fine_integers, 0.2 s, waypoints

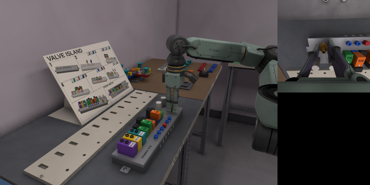R 556 -189 56, 0 0 -100, 3 100 0, 24. Base. Camera 333 535 425, 43 -82 -38, -89 -46 -2
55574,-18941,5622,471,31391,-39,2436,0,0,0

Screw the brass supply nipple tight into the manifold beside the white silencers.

55589,-18952,5605,1018,31378,-39,1441,2,3,0
